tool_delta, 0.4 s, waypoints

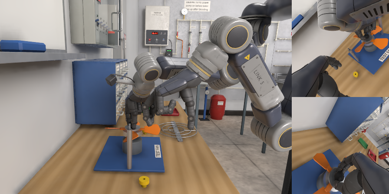R -44 243 688, 0 100 0, -31 0 95, 20, tips 14 29 124, 23 64 125, 6 64 125, -10 43 56, -22 42 51. L 63 162 473, 0 100 0, 96 0 -27, 84, tips 15 3 124, 24 -97 126, 7 -96 125, -10 -40 66, -21 -39 59. Base. Camera 359, 0 21 98, 100 -2 0

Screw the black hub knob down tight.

R501500500500500496504t500497500i500503500m500502500r500499500l501499501 L500500500500500500501i500500500m500500500r500500500l499500500 B500500500
